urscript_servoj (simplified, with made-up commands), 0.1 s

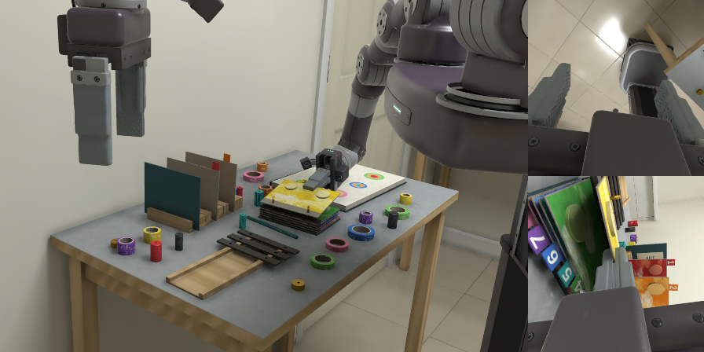R joints 78 108 8 42 -141 -94 -76, 250 -398 63, 46 86 -22, 11 19 98, 1. L joints 20 38 -6 101 0 47 -20, 466 338 361, 0 0 -100, 0 -100 0, 94. Torso joints 879. Base. Camera 284 873 515, 6 -95 -32, -99 -8 6
right: servoj([1.3569, 1.8870, 0.1387, 0.7373, -2.4597, -1.6425, -1.3190])
right: rq_move(253)
left: servoj([0.3550, 0.6557, -0.0966, 1.7635, 0.0007, 0.8202, -0.3555])
left: rq_move(0)
set_torso([0.879])
set_base([0.000, 0.000, 0.0000])

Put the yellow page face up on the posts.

right: servoj([1.3561, 1.9088, 0.1295, 0.7172, -2.4579, -1.6472, -1.3147])
right: rq_move(255)
set_base([0.000, 0.000, 0.0001])
